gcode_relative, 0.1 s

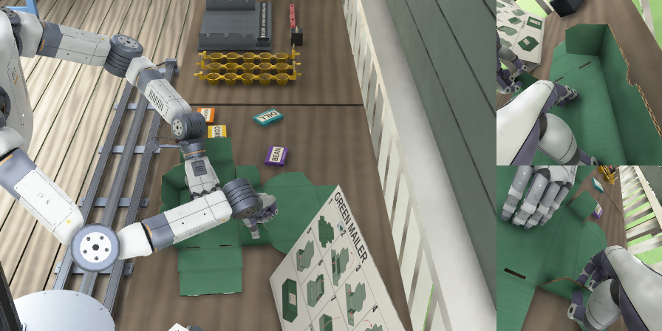R 641 -213 51, 21 -2 -98, 30 95 5, 1, tips 17 33 107, 19 55 109, 7 44 74, -10 40 66, -21 39 60. L 510 -63 15, 1 -3 -100, -14 99 -3, 96, tips 16 11 122, 21 -106 124, 4 -106 125, -13 -107 122, -28 -104 102. Base. Camera 408 -1395 1135, 14 79 -59, 98 -18 -1

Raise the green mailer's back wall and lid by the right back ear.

T1 G91 G1 X-0.5 Y0.0 Z0.7 A0.0 B-0.1 C-0.3 S0.0
T2 G91 G1 X0.0 Y0.0 Z0.0 A0.0 B0.0 C0.0 S87.5
